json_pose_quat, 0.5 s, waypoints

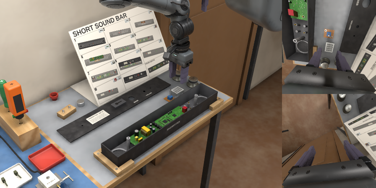R 580 -131 237, 0 0 -100, 0 100 0, 94. L 365 69 78, -1 0 -100, 96 27 -1, 47. Base. Camera -614 724 835, 73 -37 -58, -45 -89 0
{"right": {"position": [0.580, -0.131, 0.237], "rotation": [0.000, 0.000, -1.000, 0.001], "gripper": 0.094}, "left": {"position": [0.365, 0.069, 0.078], "rotation": [0.002, -0.604, -0.797, 0.002], "gripper": 0.047}, "base": [0.000, 0.000, 0.000]}

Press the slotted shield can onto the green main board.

{"right": {"rotation": [0.000, 0.000, -1.000, 0.000]}, "left": {"position": [0.369, 0.064, 0.058], "rotation": [0.000, -0.604, -0.797, 0.002]}}
